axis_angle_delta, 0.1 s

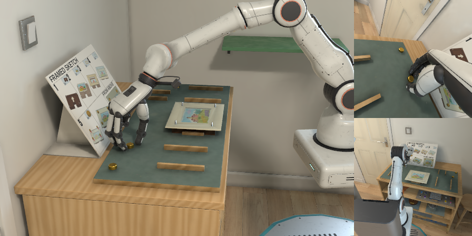R 779 57 39, 1 0 -100, 89 47 0, 33, tips 21 39 176, 33 94 178, 9 94 178, -14 57 94, -30 56 85. Base. Camera 709 1332 664, -6 -92 -39, -100 7 -1

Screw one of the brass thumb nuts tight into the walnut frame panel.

position: 0.0 0.0 -0.1; gripper: 2.1; thumb: 0.0 0.9 0.0; index: 0.0 -0.9 0.0; middle: 0.0 -0.9 0.0; ring: 0.0 0.0 0.0; little: 0.0 0.0 0.0
base: 0.0 0.0 0.0
